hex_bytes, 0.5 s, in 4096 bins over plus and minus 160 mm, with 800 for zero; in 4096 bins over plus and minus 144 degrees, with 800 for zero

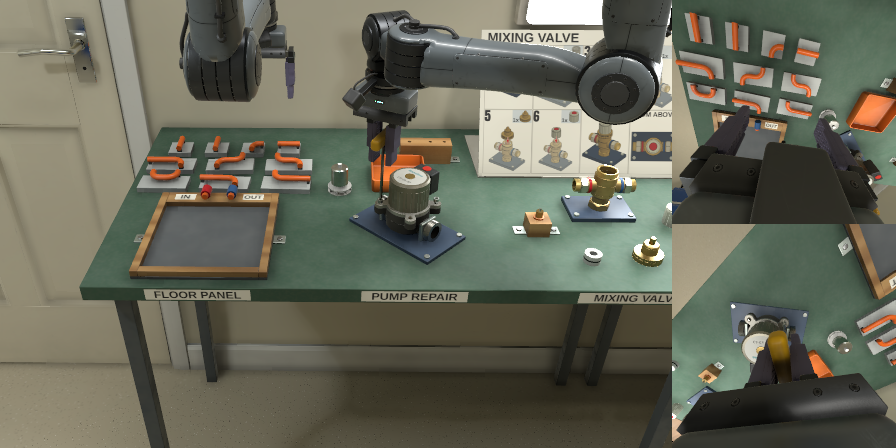R 81 543 1005, 0 100 0, -88 0 47, 21. L -141 515 1218, 0 100 0, 100 0 -1, 94. Base. Camera 701, 0 56 83, 100 0 0

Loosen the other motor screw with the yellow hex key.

80580D802801800B85D79800800800800800800000800800800
